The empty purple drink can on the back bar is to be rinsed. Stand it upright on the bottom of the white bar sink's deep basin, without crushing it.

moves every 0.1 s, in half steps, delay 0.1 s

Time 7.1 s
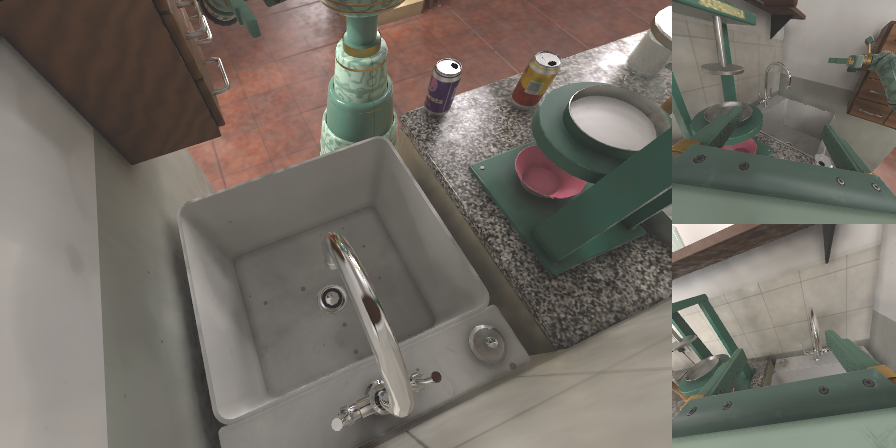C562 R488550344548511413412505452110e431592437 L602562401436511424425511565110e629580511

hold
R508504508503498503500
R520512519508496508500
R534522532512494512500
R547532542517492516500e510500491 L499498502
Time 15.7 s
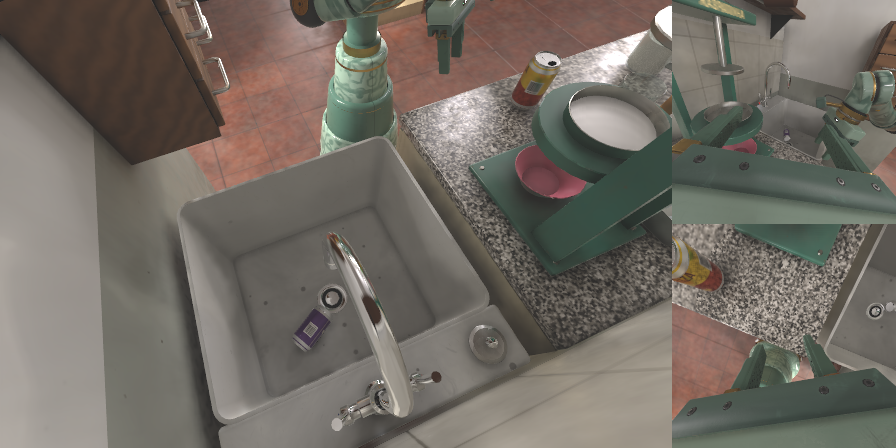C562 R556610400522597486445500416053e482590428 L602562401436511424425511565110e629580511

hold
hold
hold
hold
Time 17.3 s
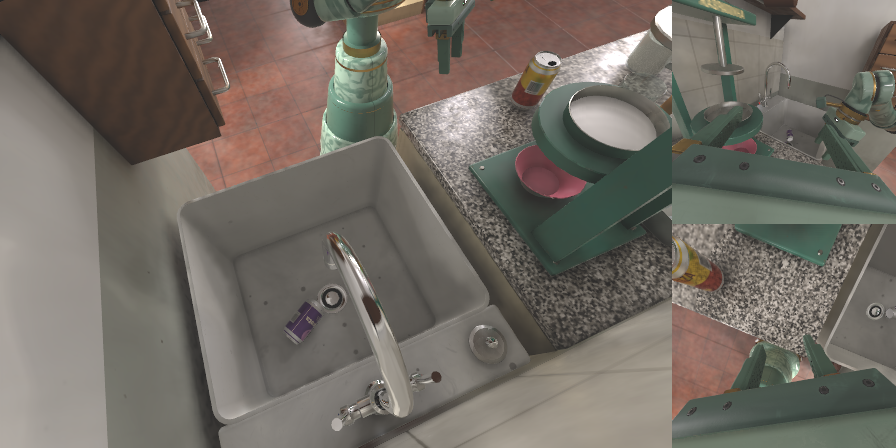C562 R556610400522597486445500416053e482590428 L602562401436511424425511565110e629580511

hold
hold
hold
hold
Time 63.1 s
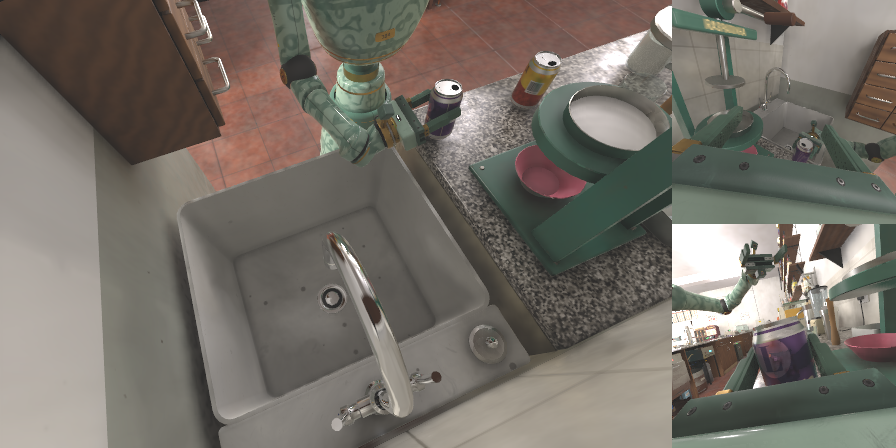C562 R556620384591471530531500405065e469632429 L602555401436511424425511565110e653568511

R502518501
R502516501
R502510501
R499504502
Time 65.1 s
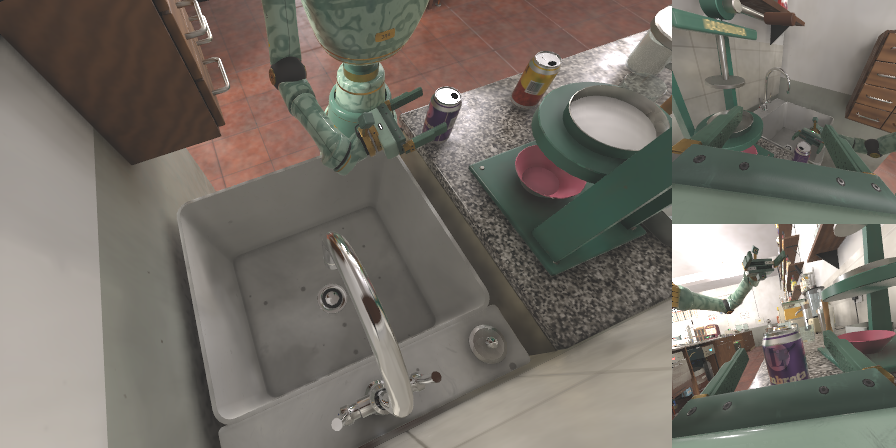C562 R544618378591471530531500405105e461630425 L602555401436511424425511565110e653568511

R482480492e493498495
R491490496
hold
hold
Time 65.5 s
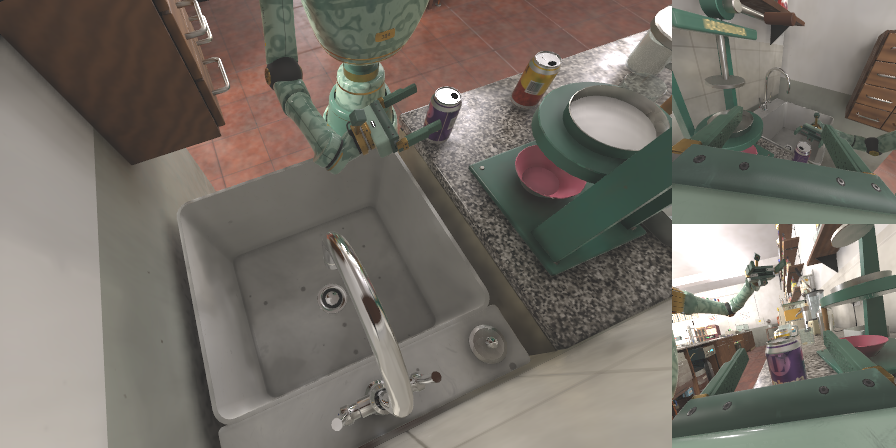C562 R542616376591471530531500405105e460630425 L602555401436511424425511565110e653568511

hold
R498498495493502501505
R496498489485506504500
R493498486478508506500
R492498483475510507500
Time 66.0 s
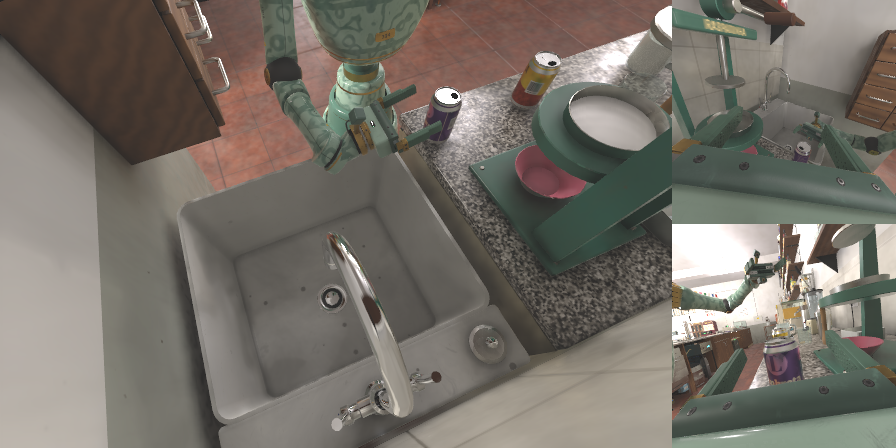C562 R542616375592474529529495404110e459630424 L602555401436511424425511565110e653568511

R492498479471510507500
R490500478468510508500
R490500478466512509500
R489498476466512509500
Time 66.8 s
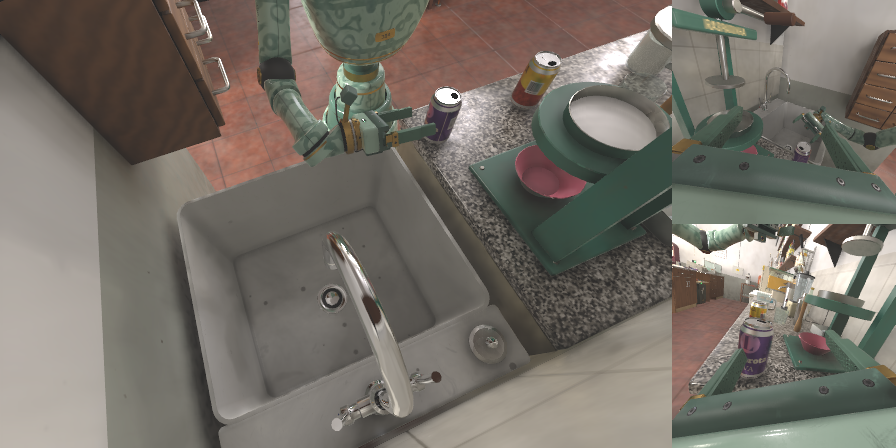C562 R537615365598500521518449416110e456627419 L602555401436511424425511565110e653568511

R491498481466506509500
R491498481466504509500
R491496481464504508500
R488496482464504508500
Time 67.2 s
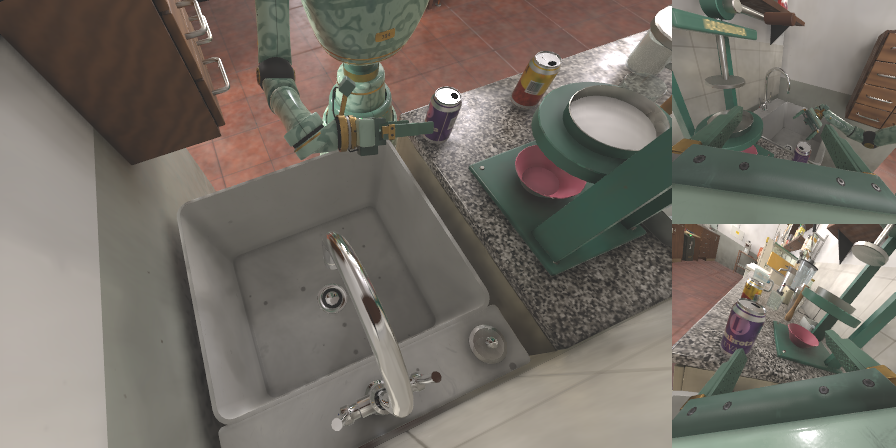C562 R535615360598512515519430431110e456625417 L602555401436511424425511565110e653568511

R490496483465504511500
R490496483465502511500
R492494483466500509500e506496492
R492494483466500509500
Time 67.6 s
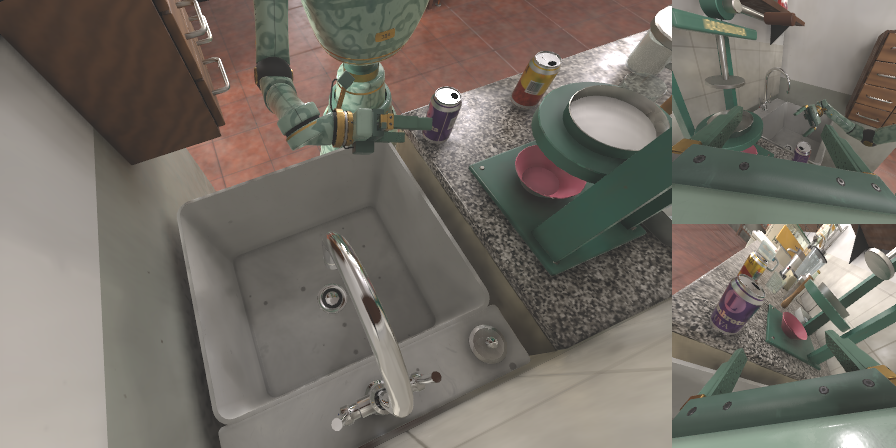C562 R533615357597522509523417450110e455624416 L602555401436511424425511565110e653568511

R493496486463498510500
R492496488463498510500
R494494489465496511500
R494494489467496512500
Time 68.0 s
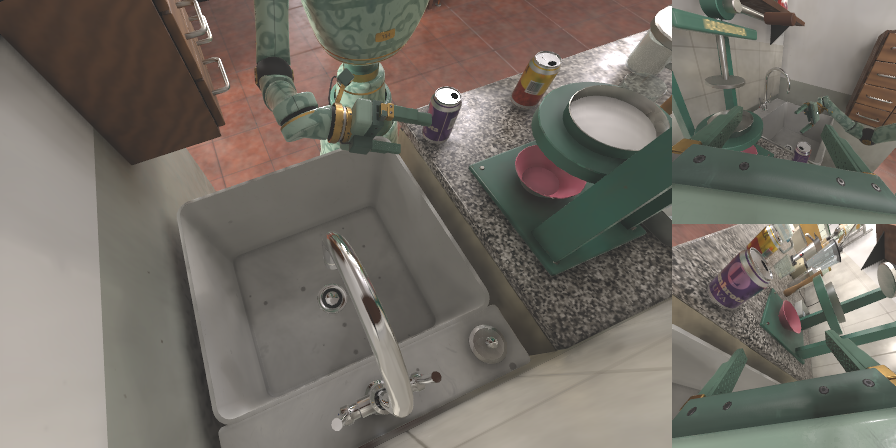C562 R531614353595531503531408478110e456623414 L602555401436511424425511565110e653568511

R494494489467494512500
R495494491465494511500
R497494492465492511500e509496495
R496494494467492512500
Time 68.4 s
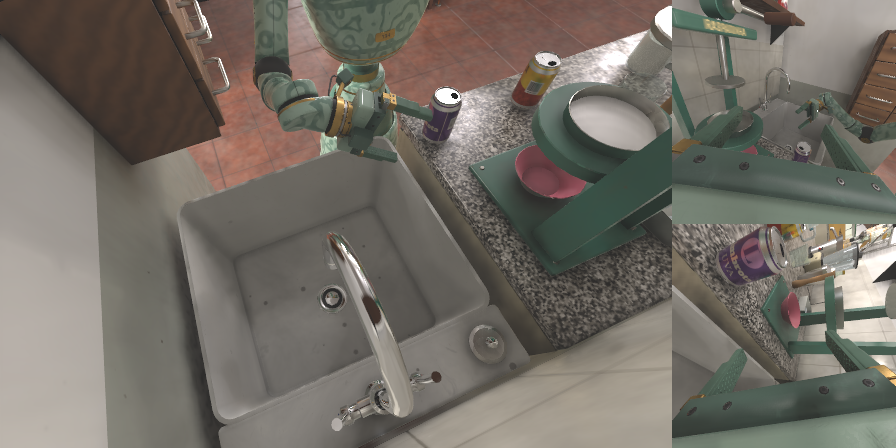C562 R530612351592540498540408505110e456622412 L602555401436511424425511565110e653568511

R498494495467490512500
R498496495467490512500
R498496495468490513500
R499494497468488514500
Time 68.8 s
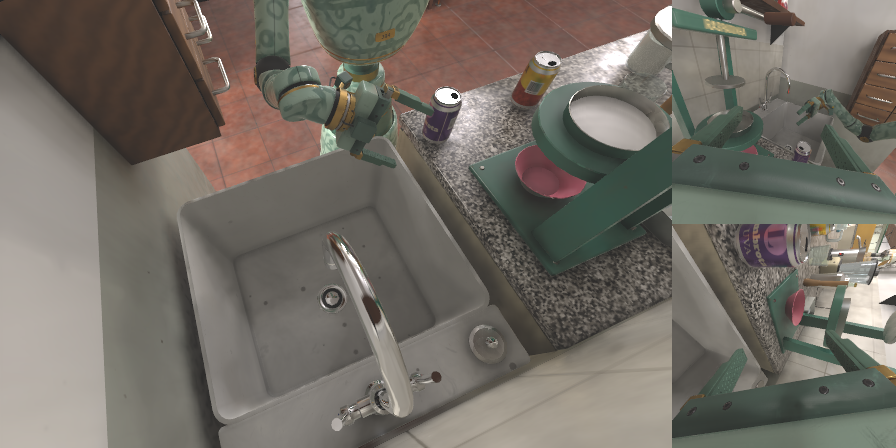C562 R530612349588547493546417531110e457621411 L602555401436511424425511565110e653568511

R501494498468486514500
R501494498468486513500e509496495
R500494500468486513500
R502494501468484513500
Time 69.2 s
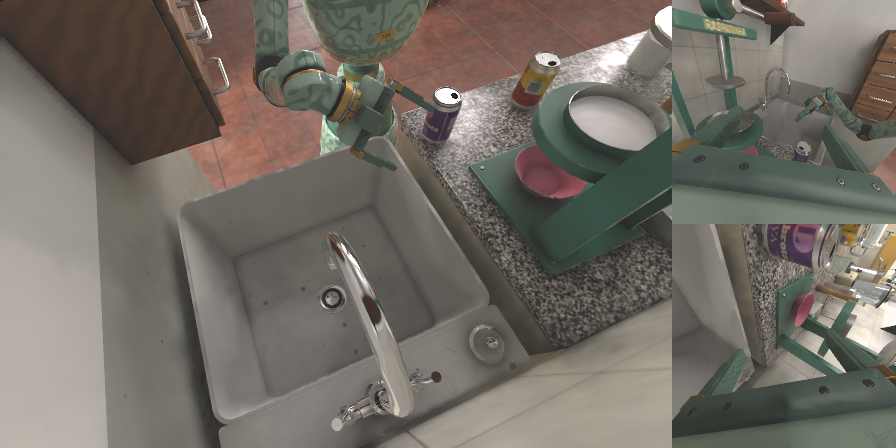C562 R530610348584553490550432554110e458619409 L602555401436511424425511565110e653568511

R504496502470484513500
R504494502470484513500
R503494503470482513500
R505496504470482513500
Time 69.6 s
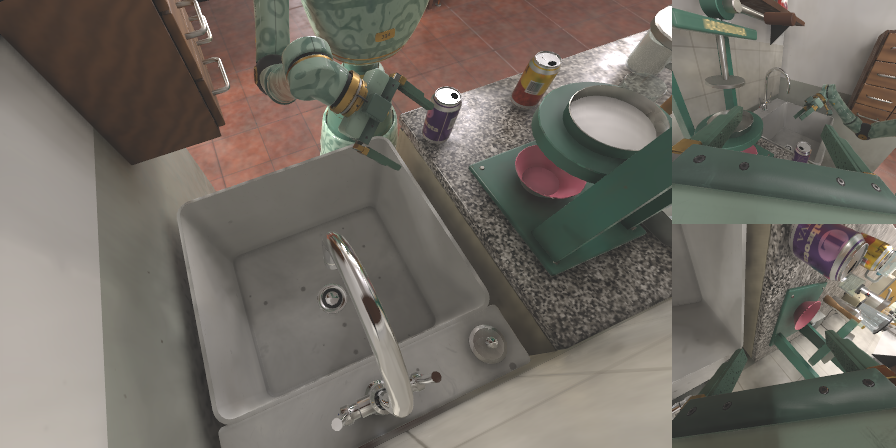C562 R531609349580559487547453574110e458618407 L602555401436511424425511565110e653568511

R505496504472482514500
R507494505475482513500
R503496503483488508500e508498497
hold
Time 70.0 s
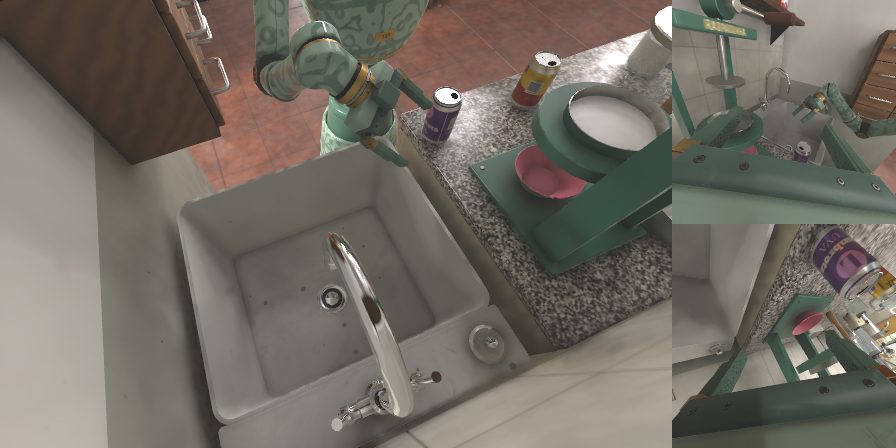C562 R532609349576564485540472587110e458616406 L602555401436511424425511565110e653568511

hold
hold
R501498503489492504500
R504496506478484510500
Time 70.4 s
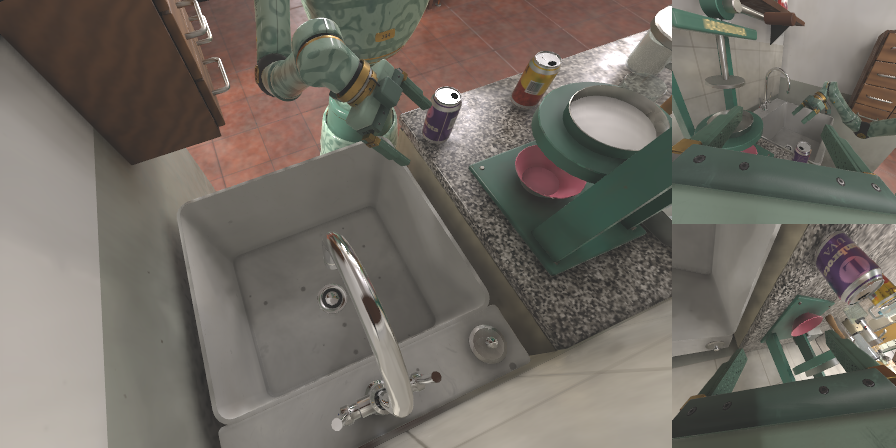C562 R532609350575564485538476589110e459617406 L602555401436511424425511565110e653568511

R506496507473480512500
R508494508472480514500
R508494508474478515500
R507496509474478515500
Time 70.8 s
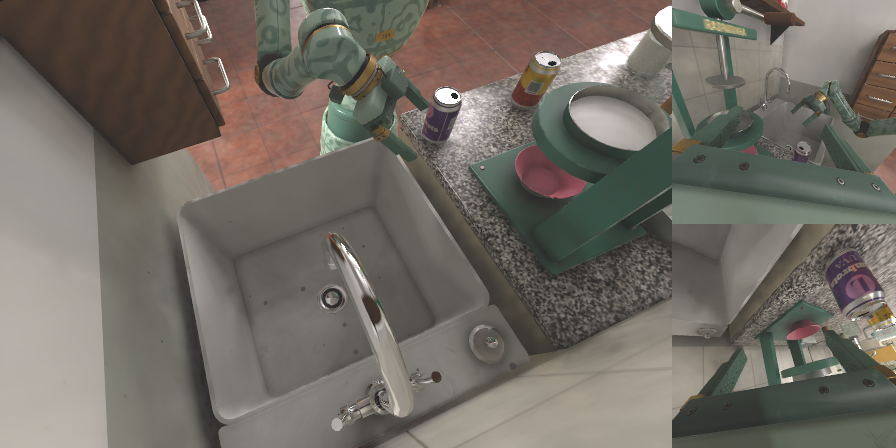C562 R534608351571568483525498597110e460615404 L602555401436511424425511565110e653568511

R509496510475478513500e511496496
R509494510475476513500
R509496510477476514500
R509498510477476514500
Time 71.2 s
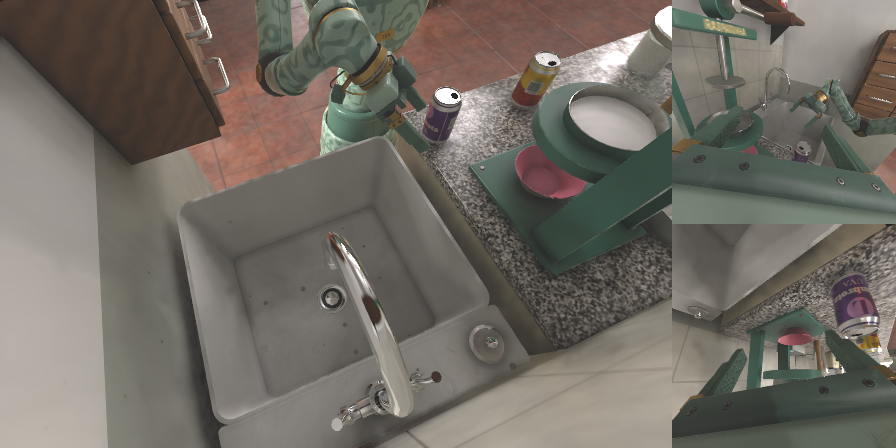C562 R535607353567572482509516598110e461614404 L602555401436511424425511565110e653568511

R509496510477476514500
R510494511476476516500
R510496511476476516500
R509496510477474514500e511496496
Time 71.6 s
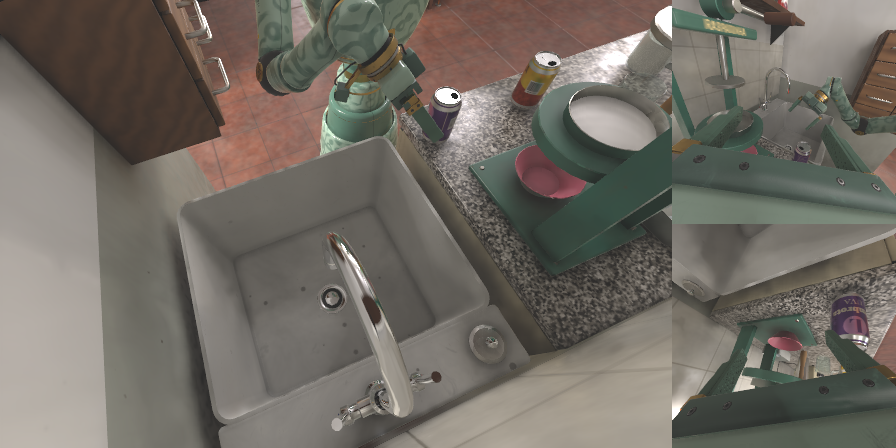C562 R537606355562576480488534593110e462612402 L602555401436511424425511565110e653568511

R508496512477474512500e512496497
R510496513479474513500e509494495
R510496513478474515500e509490493
R512496514478474515500
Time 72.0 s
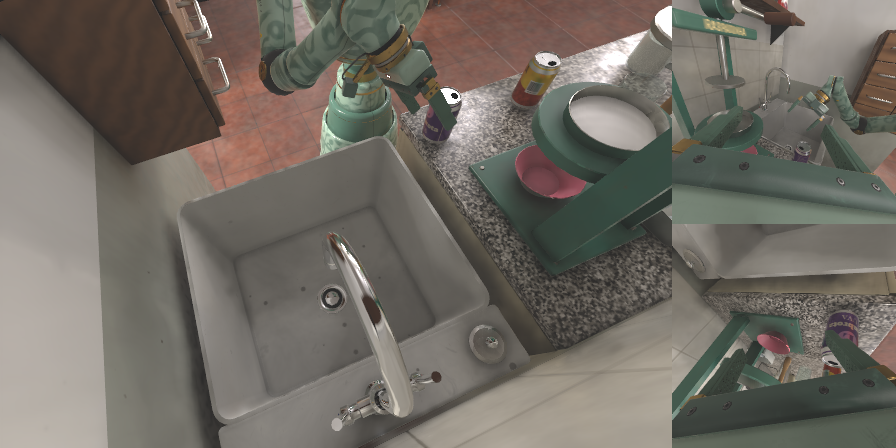C562 R539606357558578479466547582110e464611401 L602555401436511424425511565110e653568511

R512494514478474515500
R510494513478474515500
R510496513478474515500
R510496513479472513500
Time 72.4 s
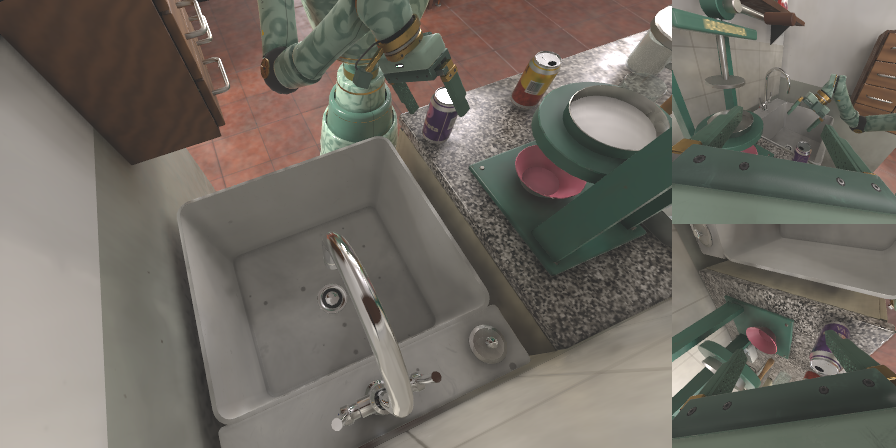C562 R542605360553581477443555561110e466608399 L602555401436511424425511565110e653568511

R510496513481472514500
R510496513480474515500e515494496
R512494514480472515500
R511494516481472514500
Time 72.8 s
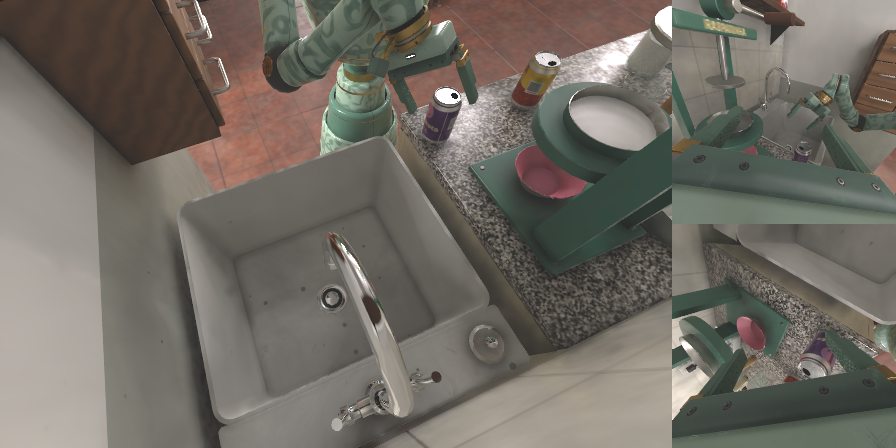C562 R544604363550583475428555542110e468607398 L602555401436511424425511565110e653568511

R511496516481472514500
R510496513480472515500
R512494514481472514500
R511496516481472514500
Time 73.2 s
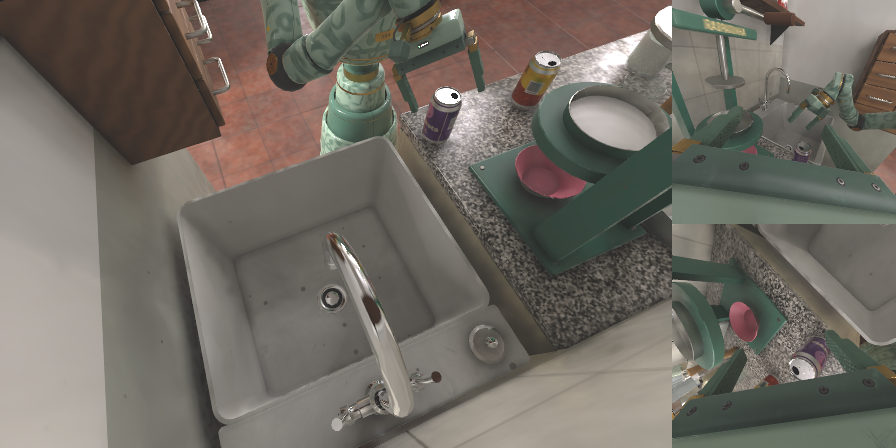C562 R547603366545585473414550513110e471604396 L602555401436511424425511565110e653568511

R509494515480472515500e515496500
R510494513480472515500
R512496514481472514500
R511496516481472514500
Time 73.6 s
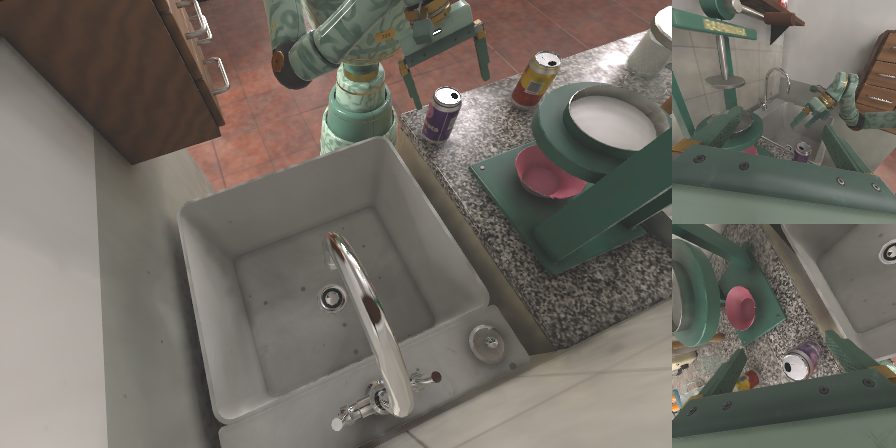C562 R549602369542586470409540487110e474603396 L602555401436511424425511565110e653568511

R511494516483472514500
R511494516482472516500
R512494514480472515500
R512494514483472514500
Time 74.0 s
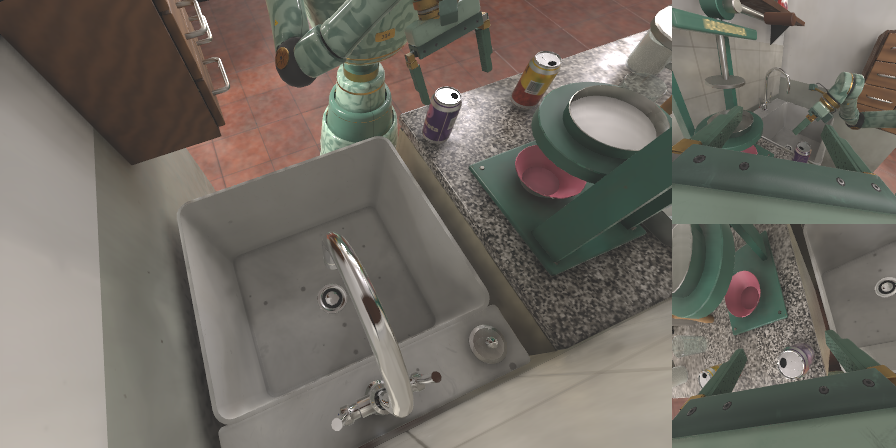C562 R552602372539586467410528465110e475601395 L602555401436511424425511565110e653568511

R510494513483474514500
R509494515484476513500e501480487
R508494512486480512500e498480488
R507496509489482510500
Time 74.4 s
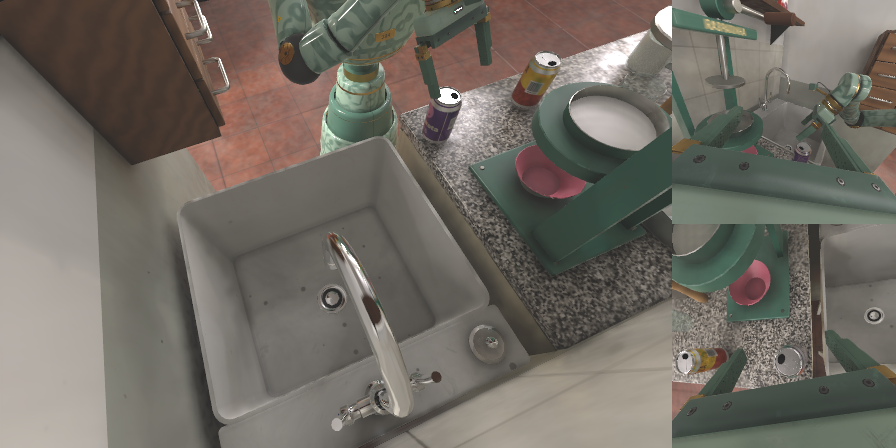C562 R554600375537585463419510443110e477597393 L602555401436511424425511565110e653568511

R507496509490484509500
R505498509492486508500
R502498505496492505500
hold
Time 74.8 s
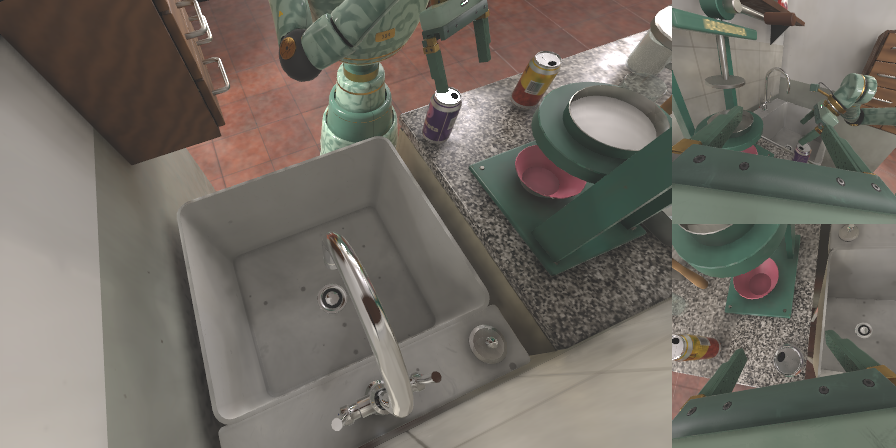C562 R556600377536585461425501434110e478596393 L602555401436511424425511565110e653568511

hold
hold
R500500500 L497500501
Re500502511 Le499494502
Re497502516 L500502500e497488503
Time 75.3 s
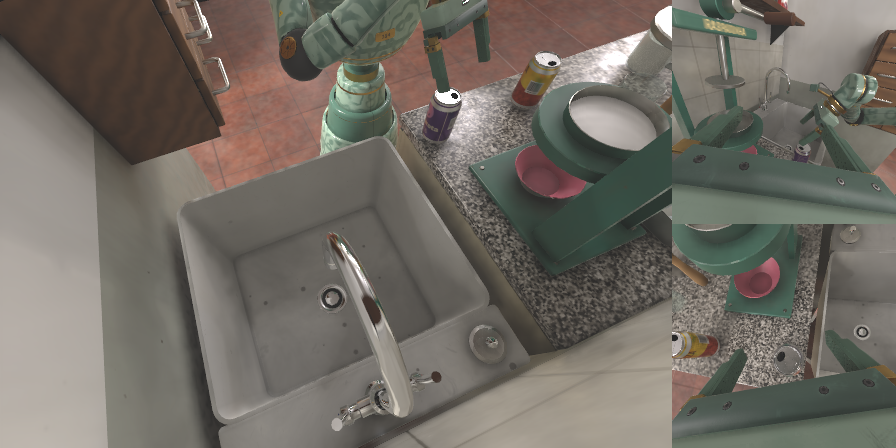C562 R556600376535585461425501433110e478596394 L602555401436511424425511565110e652567511

R499500502e495498517 Le496484505
Re494498519 Le496484505
Re493494521 Le496480505
Re490490522 Le496478505
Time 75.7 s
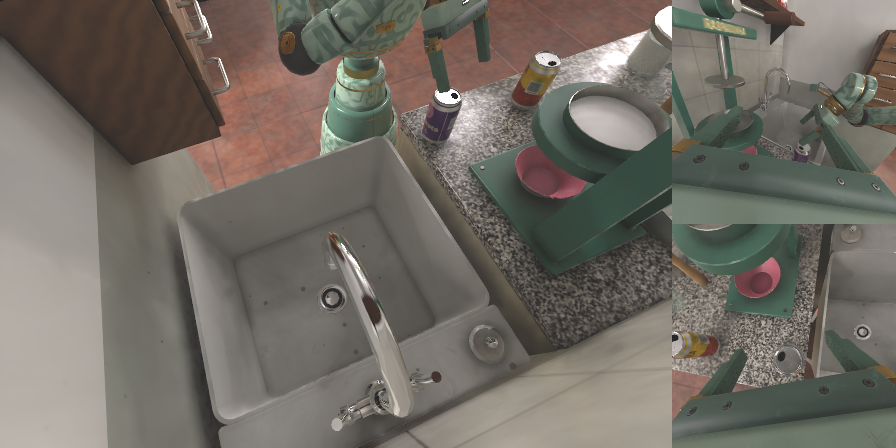C562 R556600377536585461425501433110e477595398 L602555401436511424425511565110e652564512

Re488486523 Le496478505
Re488484523 Le493476506
Re486482522 L499502502e493476506
Re487478520 L499502502e494476504
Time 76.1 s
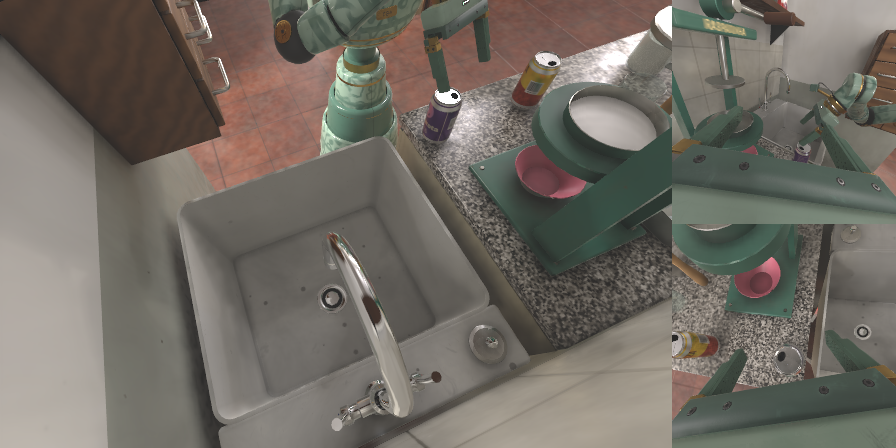C562 R556600377536585461425501433110e475591403 L602555401436511424425511565110e650558513

Re486476518 Le494476504
Re486476518 Le494478504
R500498500e488474517 Le492478503
Re488474517 Le493478501
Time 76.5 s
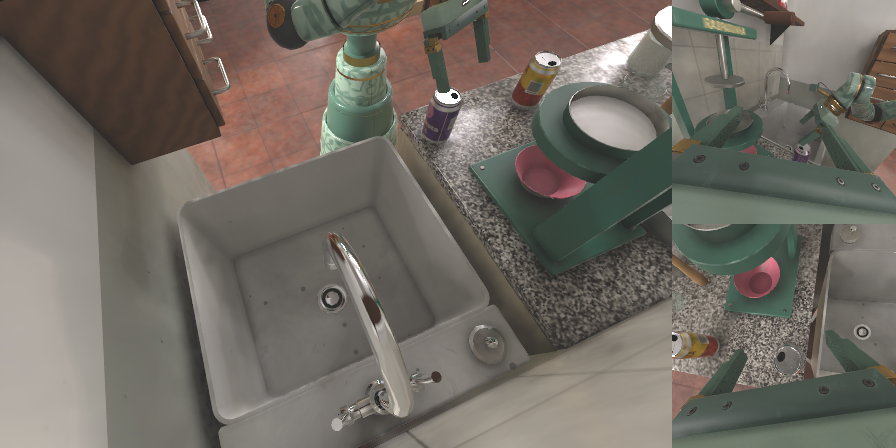C562 R556600377535585461425501433110e472586407 L602555401436511424425511565110e649554514

Re487474514 Le493480501
Re488478512 Le495484502
Re492482509 L499498502e495486502
Re492484508 Le496488500
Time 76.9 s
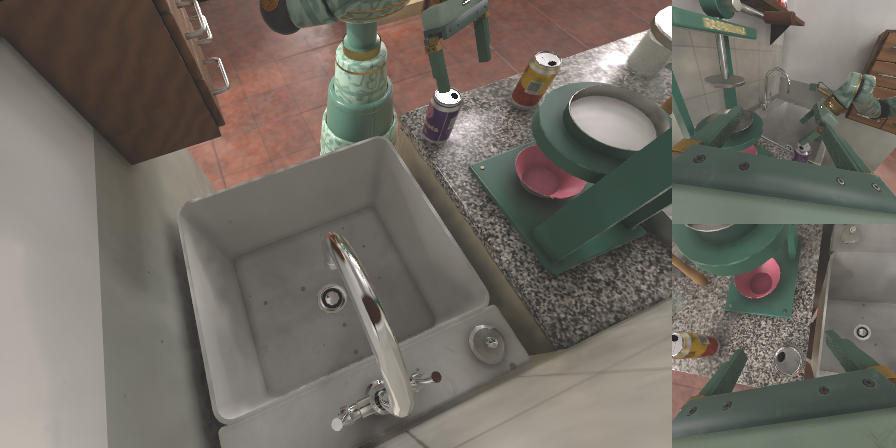C562 R556600377536585461425501433110e470581409 L602555401436511424425511565110e648550515

R500496500e495486507 Le497490501
Re497490503
hold
hold
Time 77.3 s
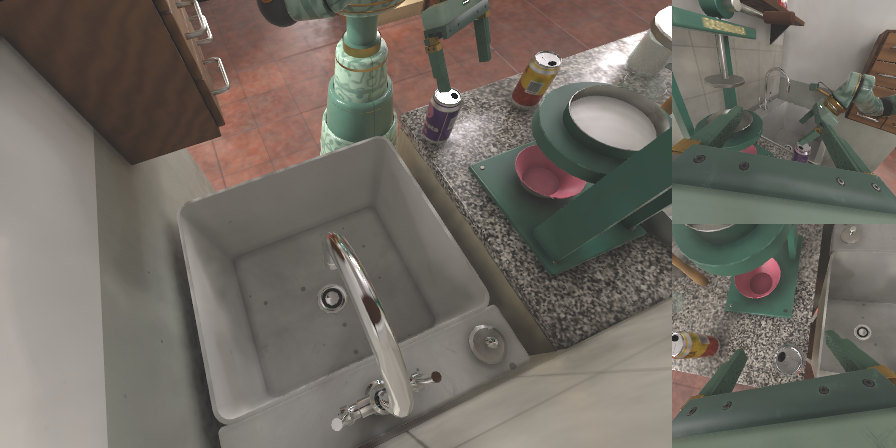C562 R556600377536585461425501433110e470579410 L602555401436511424425511565110e647549515

hold
hold
R496502505505502504500
R493508512509504508500
R491516516515508511500
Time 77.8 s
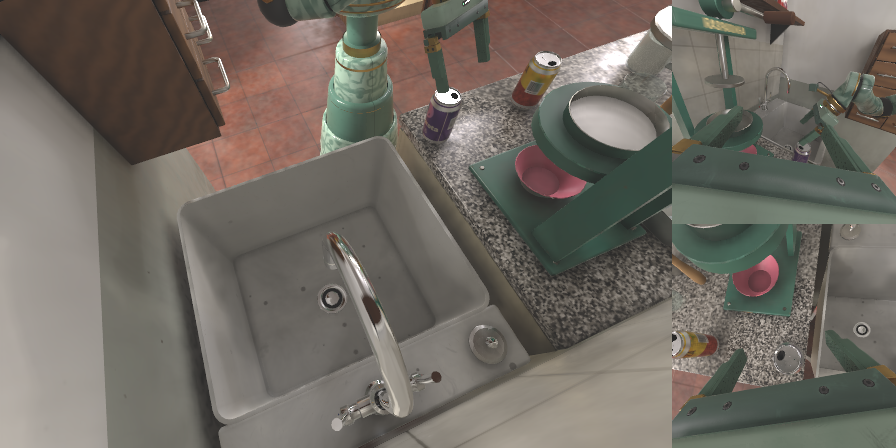C562 R555601377533587463425501434110e470578410 L602555401436511424425511565110e647548515

R488520519518510514500
R486522522521512516500
R485522524521512518500
R486520522519510517500
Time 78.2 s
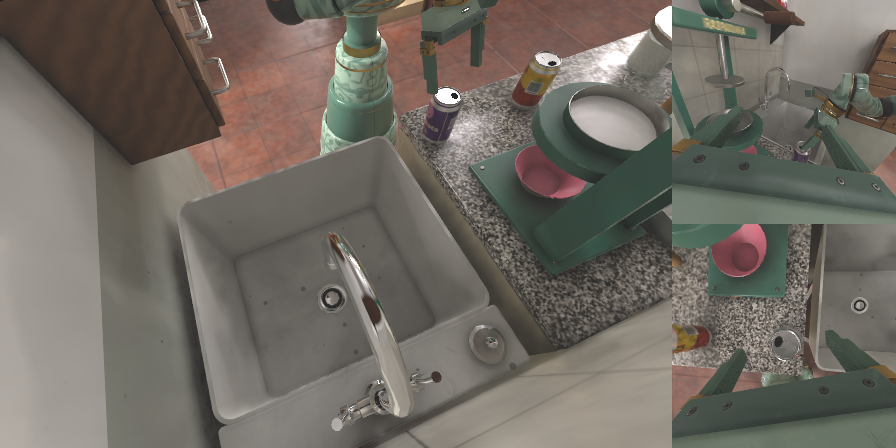C562 R552606382519595475419501442110e475578411 L602555401436511424425511565110e647548515

R488518519518508514500
R491512516513508510500
R493510510510506507500
R497518501
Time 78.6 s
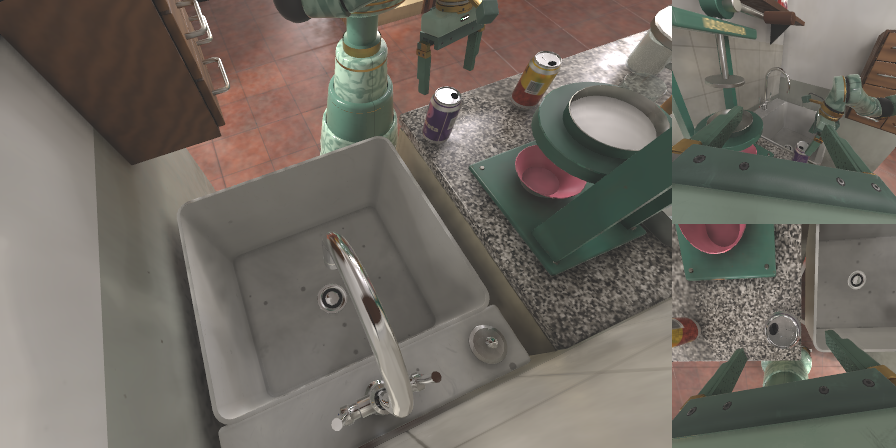C562 R550609385510598484416500446110e477577411 L602555401436511424425511565110e647548515

R503530493e507510514
R507546488
R511554485500500500497
R511554485
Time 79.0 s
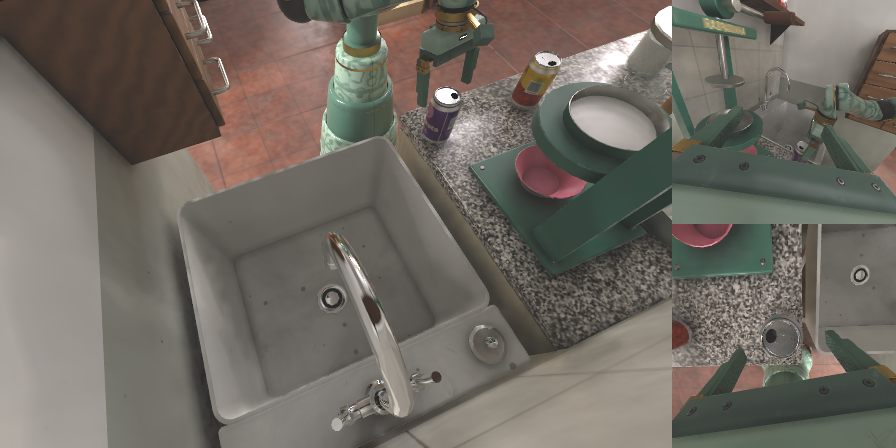C562 R552619383509599486415500447110e479579413 L602555401436511424425511565110e647548515

R509548484
R507538490498500499497
R505526493
R503512497498498499497
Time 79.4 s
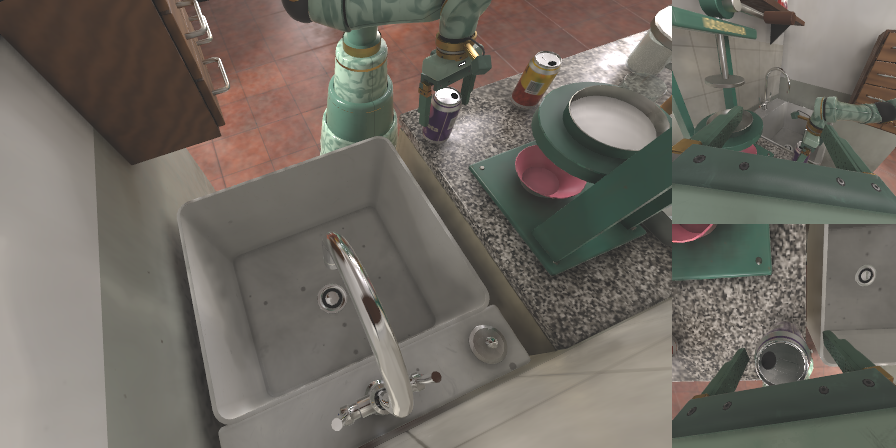C562 R553627381509598485415500447104e481579414 L602555401436511424425511565110e647548515

hold
R500498500501500498497
hold
R497500501500500500497
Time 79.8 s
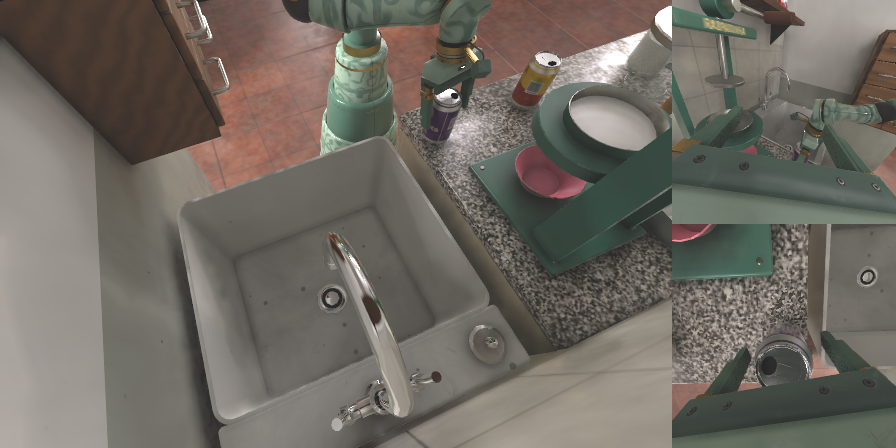C562 R553628380510598485416500446098e481579414 L602555401436511424425511565110e647548515

hold
R500498500500500500497
R500498500
R500500500500500500497
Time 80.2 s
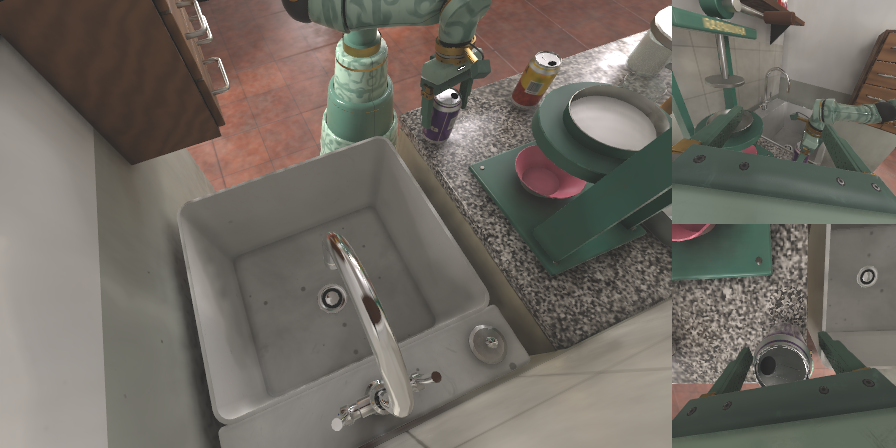C562 R553628380509598485416500446092e481579414 L602555401436511424425511565110e647548515

R499500502
R499498502500500500497
hold
R500500500500500500497
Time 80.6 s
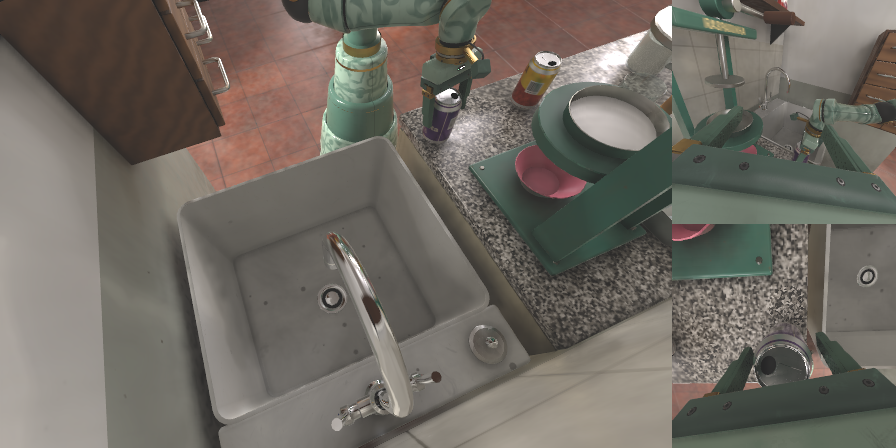C562 R553628380509598485416500446086e481579414 L602555401436511424425511565110e647548515

hold
R500498500500500500497
hold
R499498502500500500497
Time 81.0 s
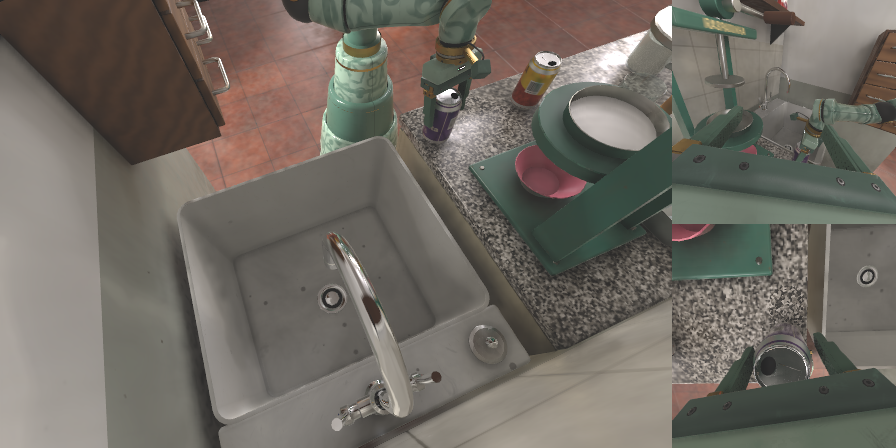C562 R553628380509598485416500446080e481579414 L602555401436511424425511565110e647548515

hold
R500500500500500500497
hold
R500500500498500499497
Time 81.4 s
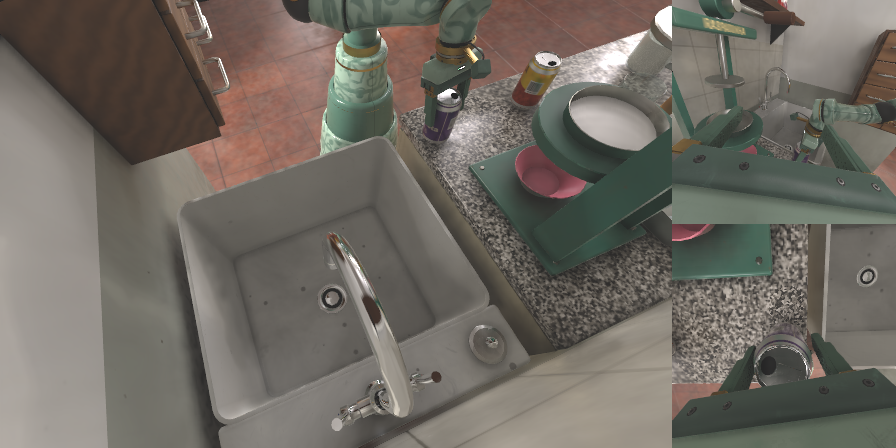C562 R553628380509598485416500446074e481579414 L602555401436511424425511565110e647548515

hold
R497498501500500500497
hold
R500500500500500500497
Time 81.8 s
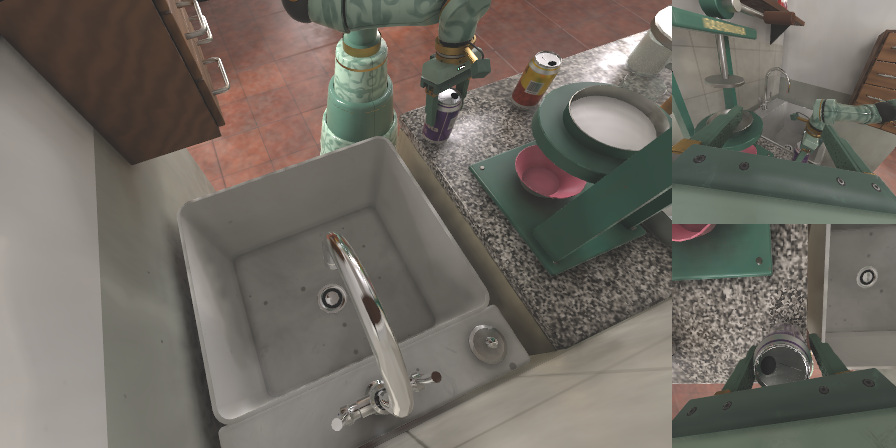C562 R553628380509598485416500446068e481580414 L602555401436511424425511565110e647548515

hold
R499498502500500500497
R499498502
hold
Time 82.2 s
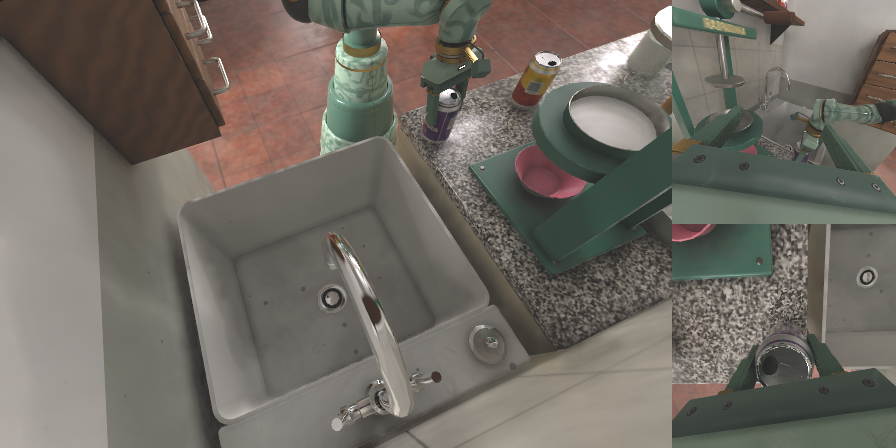C562 R553628380509598485416500446063e481579414 L602555401436511424425511565110e647548515

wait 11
R500484500
R498466499503502499500
R492454494
R487448490
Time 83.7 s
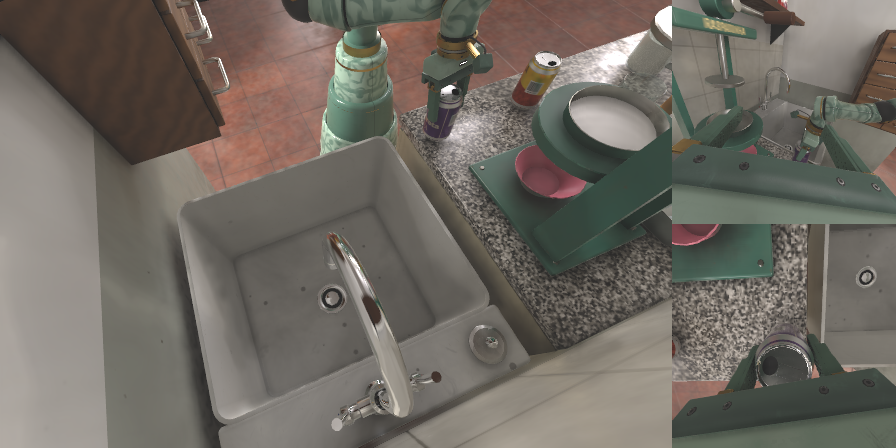C562 R553623380510598486415501447063e480578413 L602555401436511424425511565110e647548515

R484454487
R483466484
R487482490
hold
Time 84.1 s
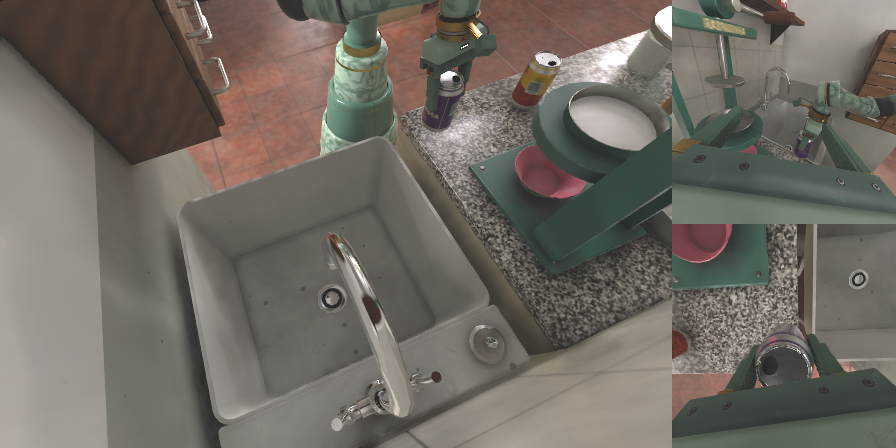C562 R550615377510598486415501447063e479576411 L602555401436511424425511565110e647548515

R500498500
hold
hold
hold
